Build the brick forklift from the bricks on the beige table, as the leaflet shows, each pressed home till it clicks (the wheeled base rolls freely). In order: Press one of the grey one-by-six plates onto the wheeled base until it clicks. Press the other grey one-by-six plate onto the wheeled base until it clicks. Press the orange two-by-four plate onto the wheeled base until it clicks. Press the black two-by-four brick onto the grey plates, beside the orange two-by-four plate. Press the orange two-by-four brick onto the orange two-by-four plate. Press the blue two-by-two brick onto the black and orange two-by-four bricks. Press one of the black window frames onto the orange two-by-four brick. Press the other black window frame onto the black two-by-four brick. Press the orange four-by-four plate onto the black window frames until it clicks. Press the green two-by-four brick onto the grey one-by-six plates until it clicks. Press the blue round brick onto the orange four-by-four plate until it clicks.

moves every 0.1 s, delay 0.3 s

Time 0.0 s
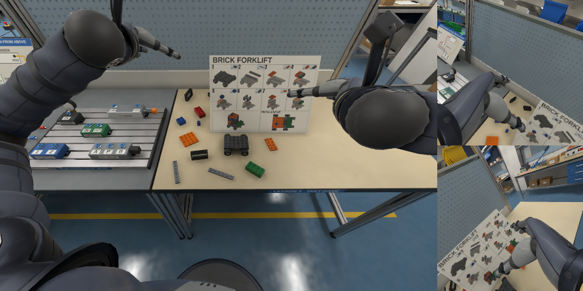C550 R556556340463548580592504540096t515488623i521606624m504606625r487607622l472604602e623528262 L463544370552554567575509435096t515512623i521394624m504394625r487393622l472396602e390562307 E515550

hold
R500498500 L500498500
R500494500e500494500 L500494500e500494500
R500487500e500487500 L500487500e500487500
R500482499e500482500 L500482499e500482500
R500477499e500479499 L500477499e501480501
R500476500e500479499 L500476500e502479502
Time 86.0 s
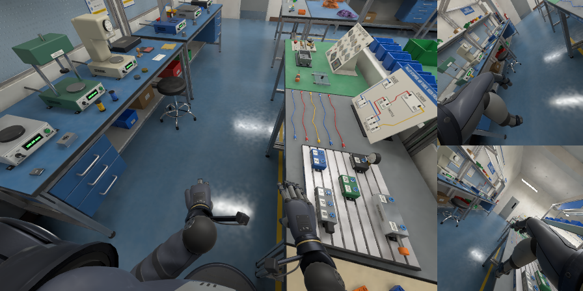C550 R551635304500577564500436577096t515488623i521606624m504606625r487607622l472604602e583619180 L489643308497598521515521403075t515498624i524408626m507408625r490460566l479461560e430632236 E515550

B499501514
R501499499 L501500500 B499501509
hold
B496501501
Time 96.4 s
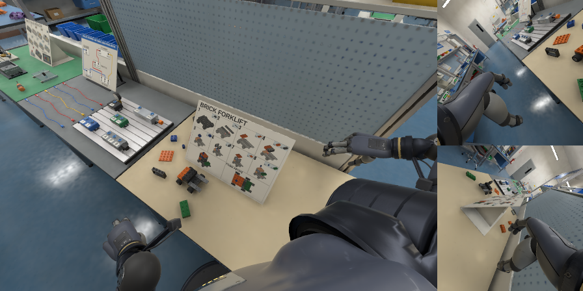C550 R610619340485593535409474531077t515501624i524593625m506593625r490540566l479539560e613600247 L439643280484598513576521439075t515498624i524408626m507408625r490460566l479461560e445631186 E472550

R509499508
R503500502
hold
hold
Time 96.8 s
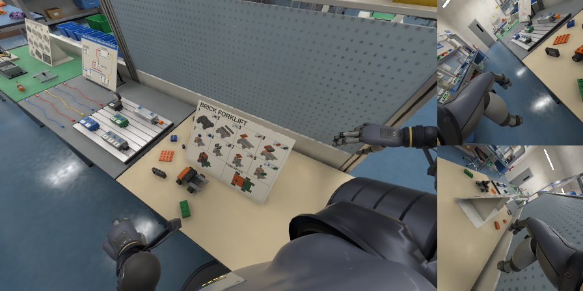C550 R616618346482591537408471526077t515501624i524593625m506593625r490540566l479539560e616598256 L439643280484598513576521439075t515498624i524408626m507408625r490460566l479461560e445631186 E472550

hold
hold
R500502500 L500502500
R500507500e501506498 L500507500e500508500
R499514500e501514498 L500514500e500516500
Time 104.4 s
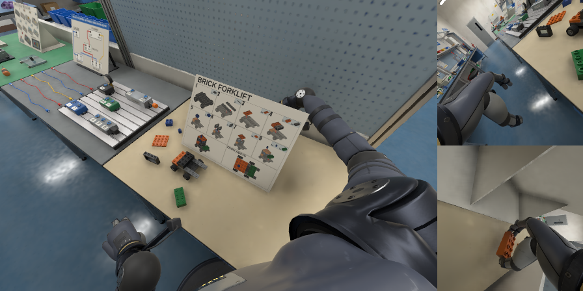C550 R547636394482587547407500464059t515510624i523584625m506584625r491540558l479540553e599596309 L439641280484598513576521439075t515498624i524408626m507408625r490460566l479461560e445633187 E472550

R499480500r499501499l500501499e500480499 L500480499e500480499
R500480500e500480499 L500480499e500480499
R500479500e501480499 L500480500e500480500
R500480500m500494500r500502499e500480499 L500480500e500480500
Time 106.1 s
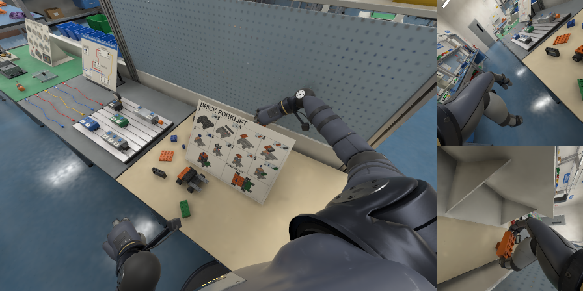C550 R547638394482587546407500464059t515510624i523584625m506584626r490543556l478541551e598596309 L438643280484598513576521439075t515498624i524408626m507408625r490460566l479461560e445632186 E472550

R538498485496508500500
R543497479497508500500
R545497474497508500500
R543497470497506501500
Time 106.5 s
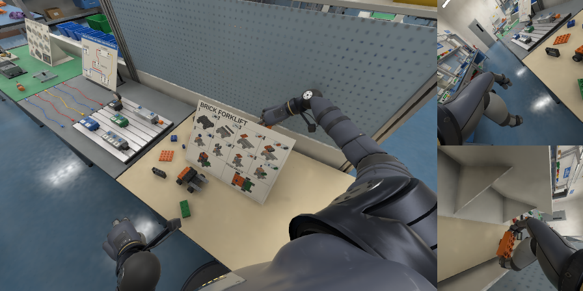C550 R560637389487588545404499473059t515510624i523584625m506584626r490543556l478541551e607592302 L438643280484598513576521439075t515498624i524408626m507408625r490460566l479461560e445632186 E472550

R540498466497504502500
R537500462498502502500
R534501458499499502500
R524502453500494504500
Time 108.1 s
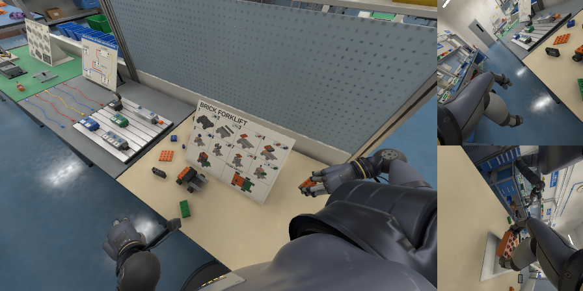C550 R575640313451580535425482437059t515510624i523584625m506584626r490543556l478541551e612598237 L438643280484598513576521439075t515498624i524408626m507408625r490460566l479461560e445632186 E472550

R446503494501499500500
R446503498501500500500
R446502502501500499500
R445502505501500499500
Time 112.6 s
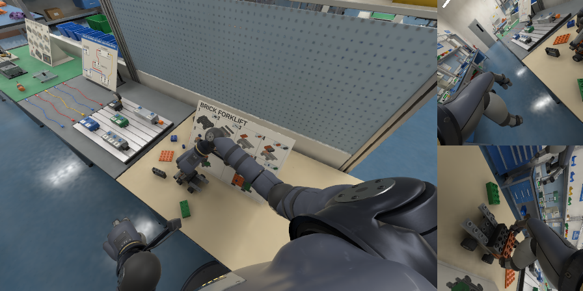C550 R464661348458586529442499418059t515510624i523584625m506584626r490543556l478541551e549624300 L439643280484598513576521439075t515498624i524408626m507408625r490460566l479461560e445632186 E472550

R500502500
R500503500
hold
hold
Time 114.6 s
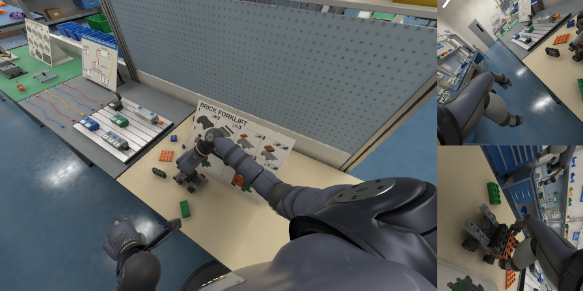C550 R464661348459587528442499418070t515504624i524589625m506589625r490542558l478541552e549624301 L439643280484598513576521439075t515498624i524408626m507408625r490460566l479461560e445631186 E472550

R497488502490500485500t500505500i500495500m500496500r500499506l500500503
R497491501489500485500t500513500i500487500m500488500l500500503
R497495501489500485500i500487500m500488500
R497499502490500485500t500511500i500488500m500488500e480479521
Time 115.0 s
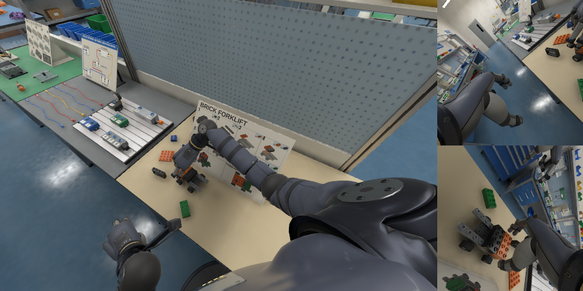C550 R464657349476595517442500418068t515505624i524588625m506589625r490541562l478539557e542618309 L439643280484598513576521439075t515498624i524408626m507408625r490460566l479461560e445631186 E472550

R497500502492501487500t500508500i500495500m500495500e485479520
R500500502495501493500t500502500i500496500m501495500
Rt500502500
Rt500502500i500498500m500498500r500500499
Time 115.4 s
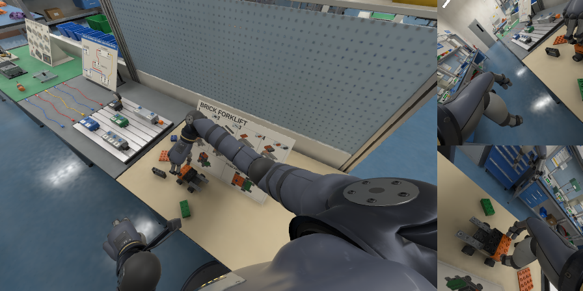C550 R464656349498600502442500419038t515520624i524573625m506574625r490540566l478539560e534610317 L439643280484598513576521439075t515498624i524408626m507408625r490460566l479461560e445632186 E472550

Rt500509498i500496499m500496499r500501498l500500498
Rt500501500i500499500m500499500r500501500l501500500
Ri500502500m500501500r500500501
Rl500500501
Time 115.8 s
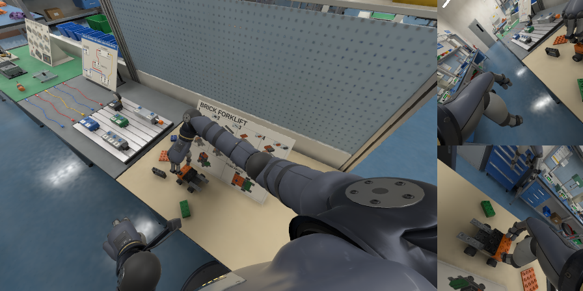C550 R464656349498600501442500419032t515523624i524570625m506570625r490540565l478539559e532609318 L439642280484598513576521439075t515498624i524408626m507408625r490460566l479461560e445632186 E472550

hold
hold
hold
hold
R500503500499500500500
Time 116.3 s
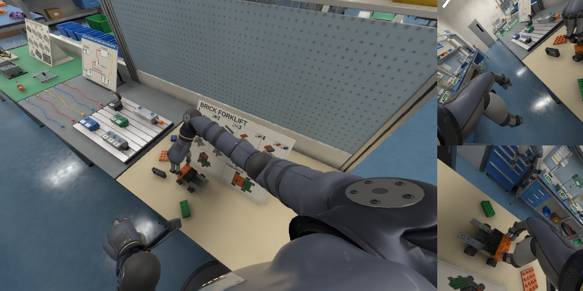C550 R464656349498600501442500419034t515522624i524572625m506571625r490540566l478539560e533609318 L439643280484598513576521439075t515498624i524408626m507408625r490460566l479461560e445632186 E472550

R500506500498500501500e501497503
R499507500e502496504
R501508501m500500501e502497503
R501510500i500500501e501500501
R501512500
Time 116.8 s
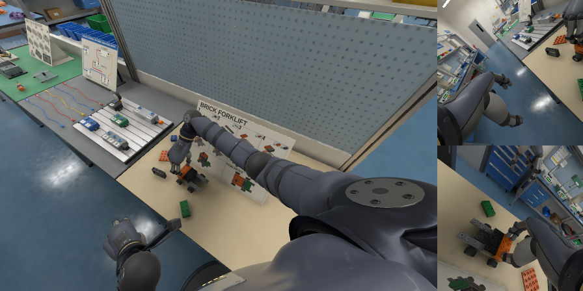C550 R463657349497600499442498419034t515522624i524571625m506571625r490540566l478539560e533608319 L439643280484598513576521439075t515498624i524408626m507408625r490460566l479461560e445631186 E472550

R502514500m500501501
R502516500t500501500
R502519500
R503521500
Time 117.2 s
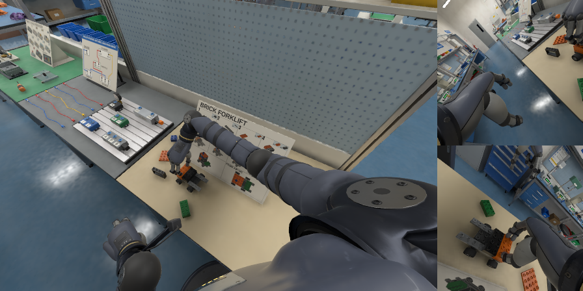C550 R463658350496600500442497419034t515522624i524571625m506571625r490540566l478539560e533607321 L439643280484598513576521439075t515498624i524408626m507408625r490460566l479461560e445632187 E472550

hold
Ri501501501
Ri501502501
Rm500503501
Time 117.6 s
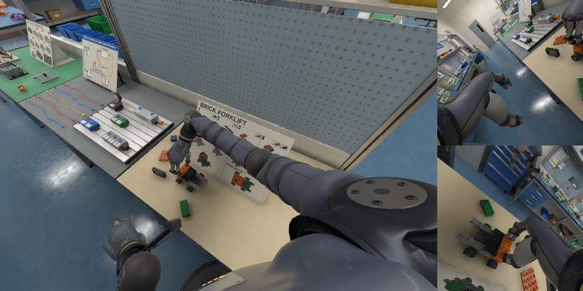C550 R462658350495600499442497419034t515521624i523570625m506570625r490540566l478539560e532607321 L438643280484598513576521439075t515498624i524408626m507408625r490460566l479461560e444632187 E472550

Rt500503501m500503502
hold
hold
hold
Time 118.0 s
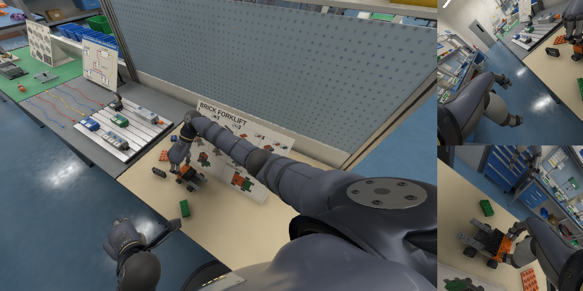C550 R462658350495600499442496419034t515521624i524570625m506570625r490540566l478539560e532607321 L438643280483598513576521439075t515498624i524408626m507408625r490460566l479461560e444632187 E472550

R502514500i501503502m500504502
R502507500
R500501500t501503499
R499496500t500504499i500495500m500496500
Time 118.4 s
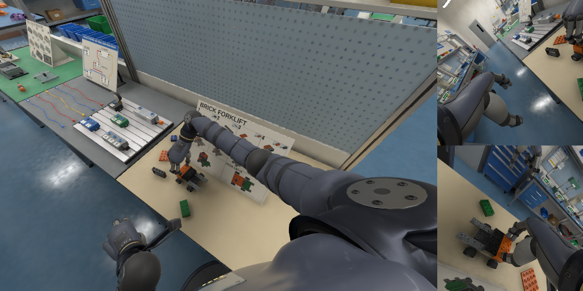C550 R462658350496600499442497419034t515522625i524571625m506571625r490540566l478539560e532607321 L438642280484598513576521439075t515498624i524408626m507408625r490460566l479461560e444632187 E472550

R500493501502500498500t500503499i500491499m500494499
R502492503504500497500t500501500m500493499
R506495508505499496500i500497499
R508498513505500495500t501511497i499494498m500495498r500500499l501500499
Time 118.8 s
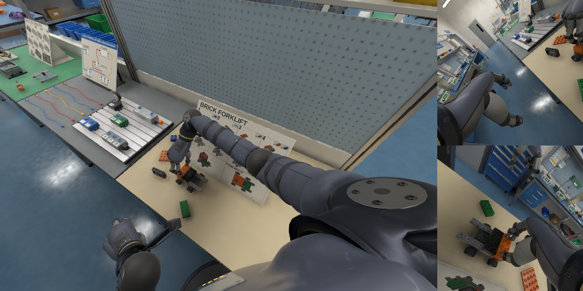C550 R463656350499600501441500419025t515526624i524565626m506567626r490540566l478539560e533607320 L439642280484598513576521439075t515498624i524408626m507408625r490460566l479461560e445632186 E472550

R510501515505500495500t500503500i500499500m500497500r499500500l501500500
R510502515504500496500t499503500
R506502509502500498500t500503500i500499500m500498500
Rt501515496i499492498m500492497r500500497l500500498
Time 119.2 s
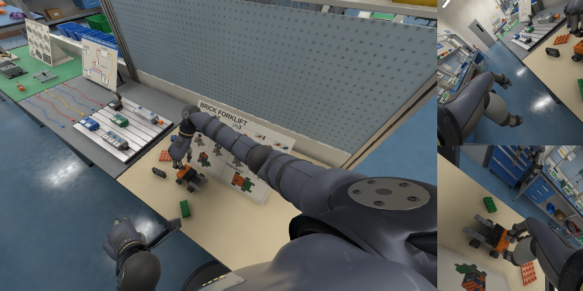C550 R467655356506600508442510419016t516531624i524561625m506562625r490540566l479539559e534604322 L439642280484598513576521439075t515498624i524408626m507408625r490460566l479461560e445632186 E472550

R500501500501500500500t500501500i500499500m500499500r501500500l500499500
Rt499495502i500504501m500503501l500500501
Rl500500501
hold
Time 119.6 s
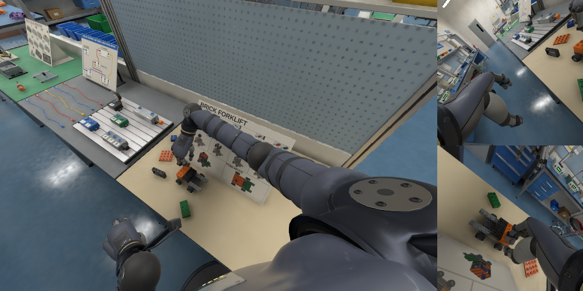C550 R468656358507599510442512419007t516537623i524558625m506559624r490540565l479539559e534603323 L439642280484598513576521439075t515498624i524408626m507408625r490460566l479461560e445632186 E472550

Rt500499500
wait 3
R500503498
R500506497
R499507498
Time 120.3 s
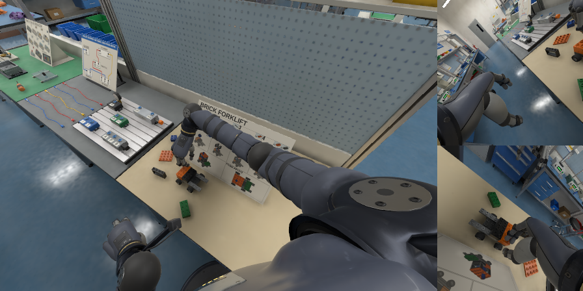C550 R468656358507599510442512419016t515531624i523562625m506562625r491540566l479539560e534603323 L439643280484598513576521439075t515498624i524408626m507408625r490460566l479461560e445632186 E472550

R500506499
R501507500
R501509501
R501511501i501503501
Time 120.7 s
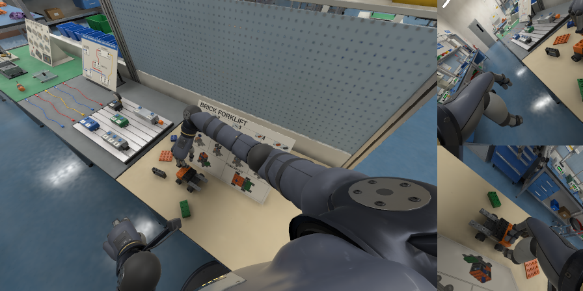C550 R468657357506599510442512419014t515531624i523560625m506561625r491540566l479539560e534604323 L439643280484598513576521439075t515498624i524408626m507408625r490460566l479461560e445632187 E472550

R502513501m500502501
R503515501i501506502m500503502
R504516502m500504502
Ri502509503m500505503
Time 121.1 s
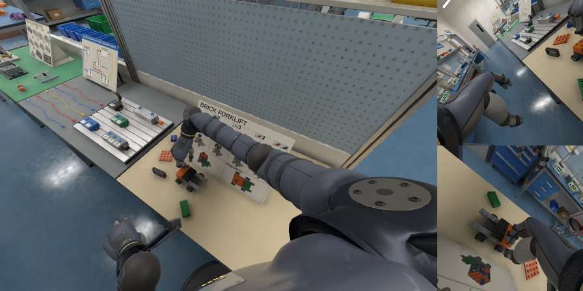C550 R467658357505599510442511419012t515531624i523558623m506559624r491540566l479539560e533604323 L439643280484598513576521439075t515498624i524408626m507408625r490460566l479461560e445632187 E472550

Ri502510504m500506503
Ri502511504m501507503
R505516502i502512504
Ri503513504m501508504
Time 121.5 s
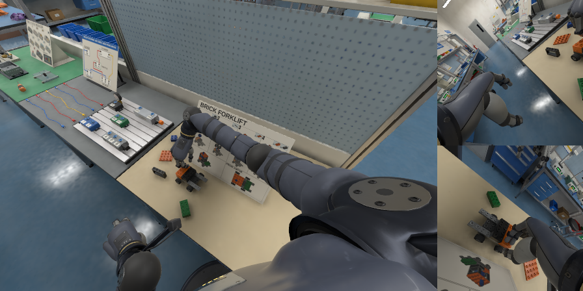C550 R467658357505599510442511419012t515531624i523557623m506559624r491540566l479539560e532604324 L439643280484598513576521439075t515498624i524408626m507408625r490460566l479461560e445632187 E472550

Ri503514504
Ri503515504m500509504
Ri503516504
R504515501i503516504m500509504
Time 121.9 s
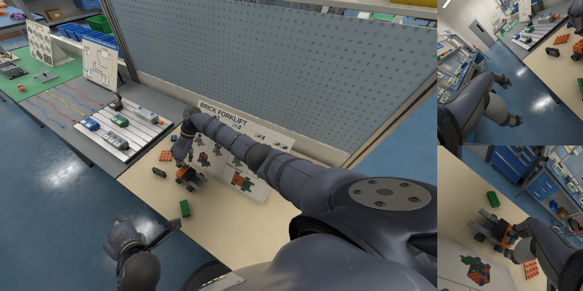C550 R467658358505599510442511419013t515531624i523558624m506560624r491540566l479539560e532604324 L438643280484598513576521439075t515498624i524408626m507408625r490460566l479461560e445632187 E472550

R504508501i503517504m500509504
R504498500i503517504m500509504
R503488498499502499500i503516503
R502479495498504501500i500502500
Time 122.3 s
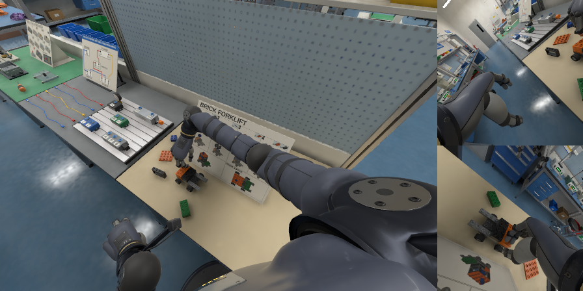C550 R468657357506599510442511419017t515531624i524563626m506564626r491540566l479539560e533604323 L439643280484598513576521439075t515498624i524408626m507408625r490460566l479461560e445632187 E472550

R504479491496508503500i498491498m500496498
R508487488494513505500i498489498m500493497
R510493486494515506500i499492498
R511495484494516506500
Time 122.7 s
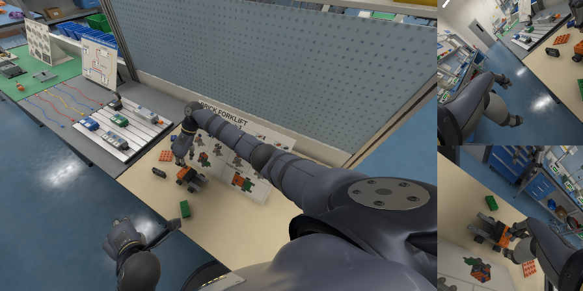C550 R469650355504600506437507423023t515531624i525570627m506569628r491540566l479539560e538606322 L439642280484598513576521439075t515498624i524408626m507408625r490460566l479461560e445632186 E472550

R511496482494516507500
R511497480494516508500
R513498478494515508500
R513500478495515508500
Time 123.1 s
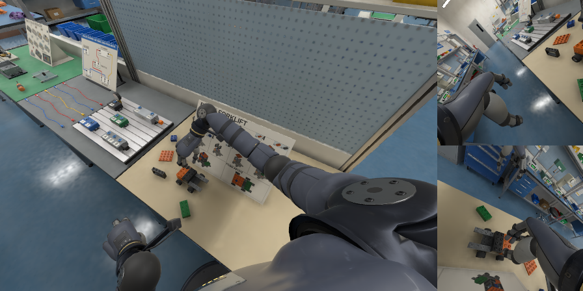C550 R474647346493600496418492443016t515531624i524563625m506563626r491540566l479539560e550614315 L439642280484598513576521439075t515498624i524408626m507408625r490460566l479461560e445632186 E472550

R513501478496516508500
R513501476496516509500
R514502475497515509500
R514503475497515509500
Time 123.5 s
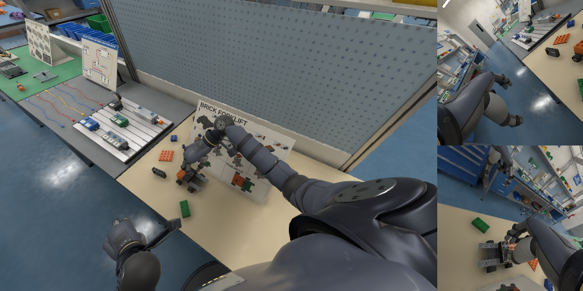C550 R478647337481598492410480462016t515531624i524563625m506563626r491540566l479539560e563622301 L439643280484598513576521439075t515498624i524408626m507408625r490460566l479461560e445632186 E472550

R514503475498516509500
R514503474499516509500
R514503473499515509500e518503441
R514503473500515510500
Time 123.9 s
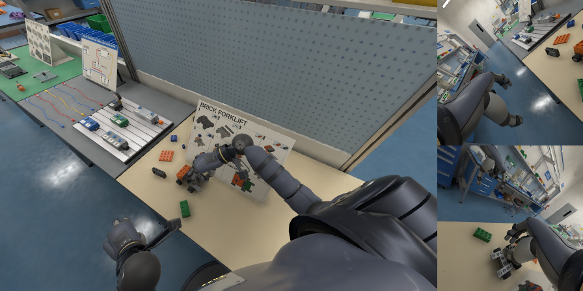C550 R484648325464593496407464488016t515531624i524563625m506563626r491540566l479539560e576626281 L439643280484598513576521439075t515498624i524408626m507408625r490460566l479461560e445632186 E472550

R514503473500515510500
R514503473501515509500
R513504473502516509500
R513504473502516509500
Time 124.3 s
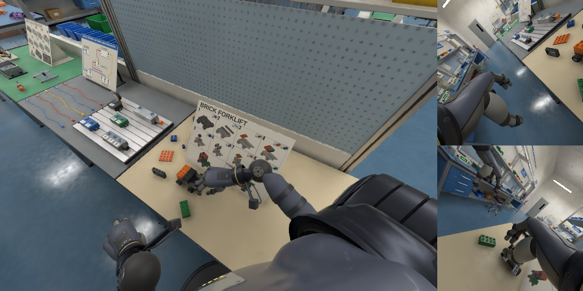C550 R490649314451587506414451509016t515531624i524563625m506563626r491540566l479539560e584626254 L439643280484598513576521439075t515498624i524408626m507408625r490460566l479461560e445632186 E472550

R513503473502515509500e509473446
R513503473503515509500e510470453
R513504474503513507500e507471460
R512503476502510505500e503474466
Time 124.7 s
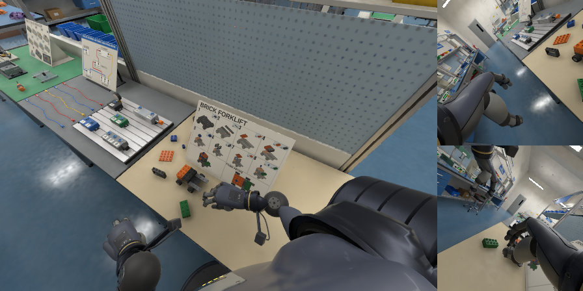C550 R495649304443580519424440525016t515531624i524563625m506563626r491540566l479539560e587617228 L439643280484598513576521439075t515498624i524408626m507408625r490460566l479461560e445632186 E472550

R511502479e504479477
R508502483e507484487
R504501490500500500500e506491495
Re503496499
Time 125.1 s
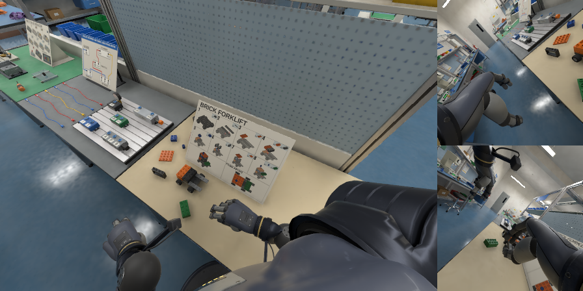C550 R501650293441575530433434534016t515531624i524563625m506563626r491540566l479539560e589605213 L439642280484598513576521439075t515498624i524408626m507408625r490460566l479461560e445632186 E472550

R500500500
hold
hold
hold
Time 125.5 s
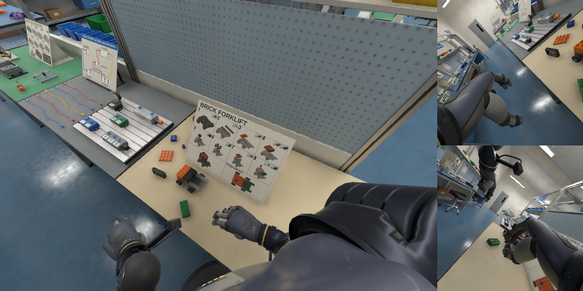C550 R502651291441575530433434534016t515531624i524563625m506563626r491540566l479539560e591603211 L439643280484598513576521439075t515498624i524408626m507408625r490460566l479461560e445631186 E472550

B500500503
B500500513
B500500528
B500500543
L499500499 B500500554
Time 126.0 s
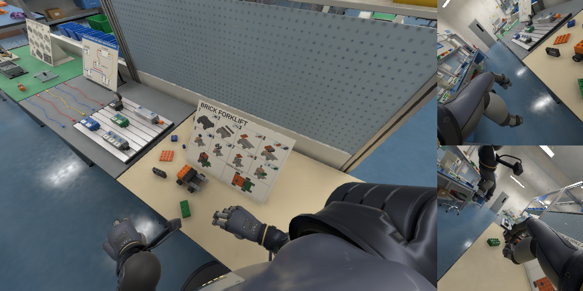C550 R502651291441575530433434534016t515531624i524563625m506563626r491540566l479539560e591603211 L439643280484598513576521439075t515498624i524408626m507408625r490460566l479461560e445631186 E472550

R499500500 B500500563
B500500569
B500500572
B500500571
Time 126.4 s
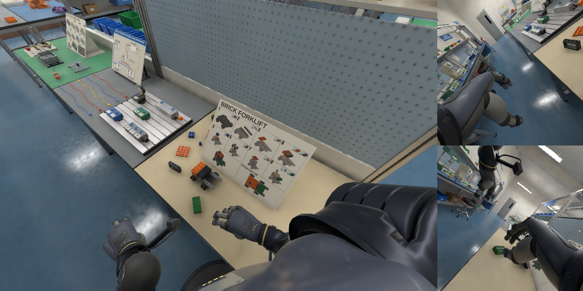C550 R502651291441575530433434534016t515531624i524563625m506563626r491540566l479539560e591603211 L438643280484598513576521439075t515498624i524408626m507408625r490460566l479461560e445631186 E472550

B500500567
B500500560
B500500551
B500500539
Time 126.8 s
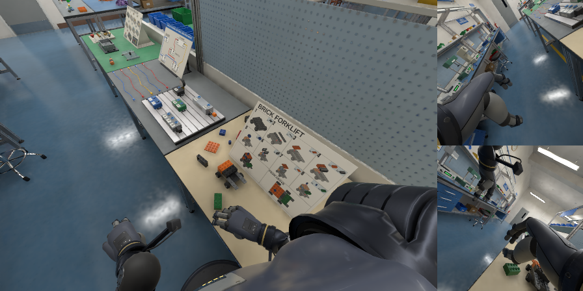C550 R502651291441575530433434534016t515531624i524563625m506563626r491540566l479539560e591603210 L439643280484598513576521439075t515498624i524408626m507408625r490460566l479461560e444631187 E472550

B500500525
R501500500 B501500511
L501500501 B505500502
B512500499
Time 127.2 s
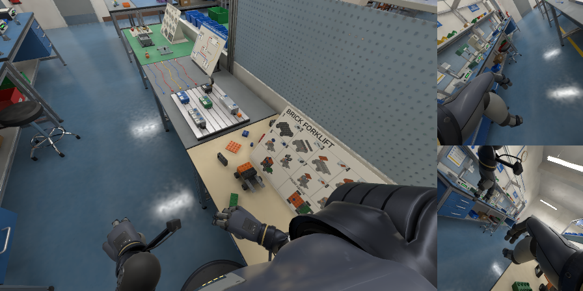C550 R502651291441575530433434534016t515531624i524563625m506563626r491540566l479539560e591603211 L439643280484598513576521439075t515498624i524408626m507408625r490460566l479461560e445631186 E472550

B522500499
B532500499
B540500500
B548500500
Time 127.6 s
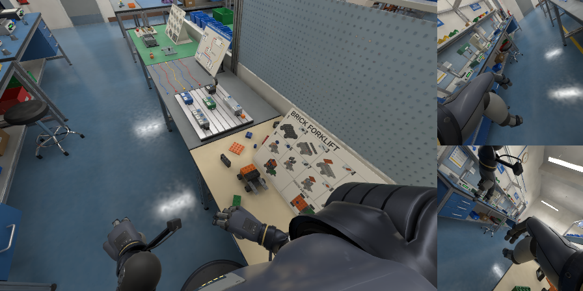C550 R501650291441575531434433534016t515531624i524563625m506563626r491540566l479539560e591603211 L438643280483598513576521439075t515498624i524408626m507408625r490460566l479461560e445632185 E472550

B554500500
B560500500
B564500500
B566500500
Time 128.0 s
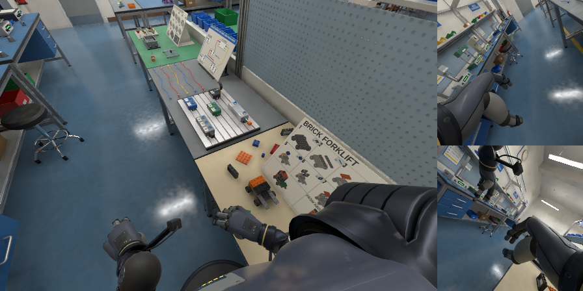C550 R502651291441575530433434534016t515531624i524563625m506563626r491540566l479539560e591603212 L439643280484598513576521439075t515498624i524408626m507408625r490460566l479461560e445632186 E472550

B568500500
B568500500
B566500500
B563500500
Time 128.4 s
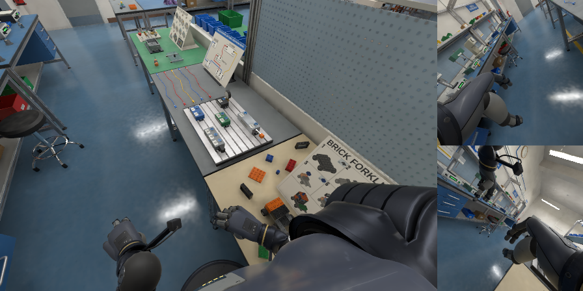C550 R502651291441575530433434534016t515531624i524563625m506563626r491540566l479539560e591603211 L439643280484598513576521439075t515498624i524408626m507408625r490460566l479461560e445631186 E472550

B559500499
B554500499
B547500500
B539500500
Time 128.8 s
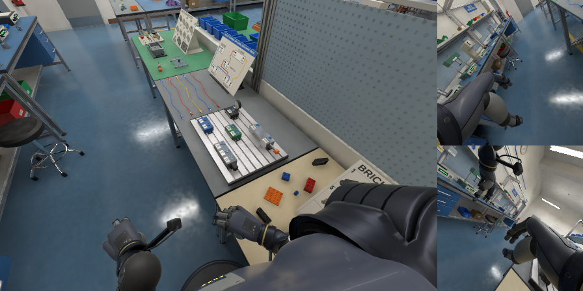C550 R502651291441575530433434534016t515531624i524563625m506563626r491540566l479539560e591603211 L439643280484598513576521439075t515498624i524408626m507408625r490460566l479461560e445631186 E472550

B530500500
R501499498501500500500 B521500500
B512500500
B504500498
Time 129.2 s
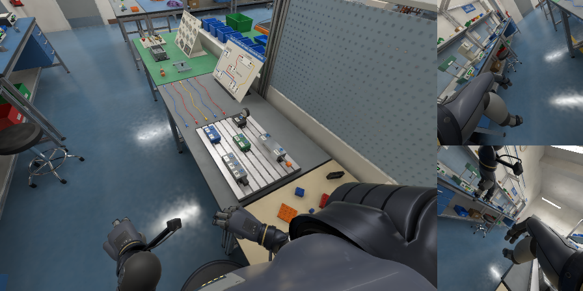C550 R502651291441575530433434534016t515531624i524563625m506563626r491540566l479539560e592603210 L439643280484598513576521439075t515498624i524408626m507408625r490460566l479461560e446631184 E472550

B500500494
B499500488
B499500480
B500500473
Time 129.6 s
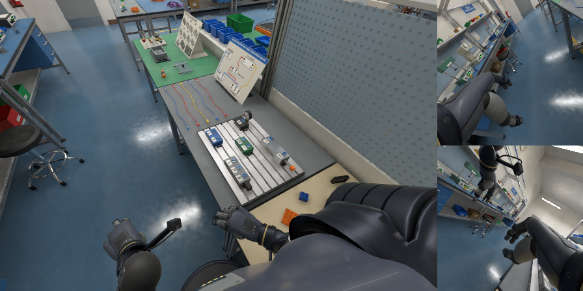C550 R502651291441575531433434534016t515531624i524563625m506563626r491540566l479539560e591603212 L439643280484598513576521439075t515498624i524408626m507408625r490460566l479461560e445632186 E472550

B500500467
R501500500 B500500462
B500500456
B500500450
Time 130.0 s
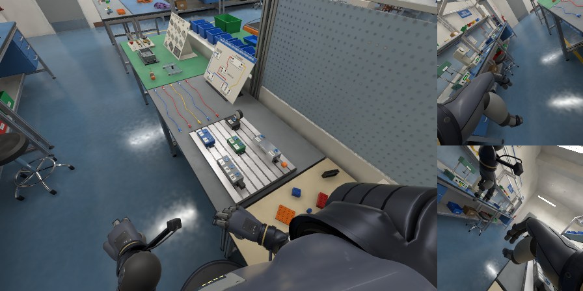C550 R502651291441575531433434534016t515531624i524563625m506563626r491540566l479539560e591603212 L439643280484598513576521439075t515498624i524408626m507408625r490460566l479461560e446631185 E472550

L500500501 B499500444
B499500440
B500500435
B500500431
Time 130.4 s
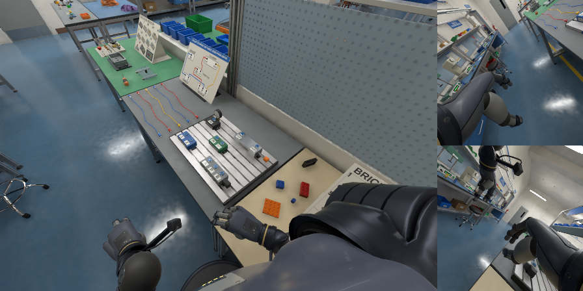C550 R502651291441575531433434534016t515531624i524563625m506563626r491540566l479539560e591603211 L439643280484598513576521439075t515498624i524408626m507408625r490460566l479461560e445632186 E472550

B500500428
L501500500 B500500425
B500500422
B499500419
